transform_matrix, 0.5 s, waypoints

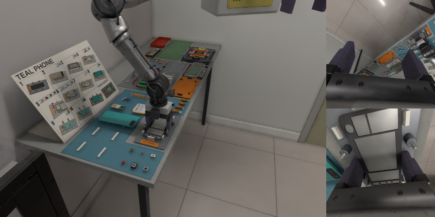R 277 -438 829, 0 0 -100, 56 83 0, 76. L 444 -66 1290, 0 0 -100, 0 -100 0, 94. Base. Camera 1007 -599 1413, -80 20 -56, 24 97 0
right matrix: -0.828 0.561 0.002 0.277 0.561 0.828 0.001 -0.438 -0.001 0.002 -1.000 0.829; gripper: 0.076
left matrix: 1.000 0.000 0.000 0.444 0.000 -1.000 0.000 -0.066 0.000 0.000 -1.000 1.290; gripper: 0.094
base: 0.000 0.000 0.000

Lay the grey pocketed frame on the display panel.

right matrix: -0.824 0.566 0.000 0.277 0.566 0.824 0.001 -0.438 0.001 0.001 -1.000 0.833; gripper: 0.080
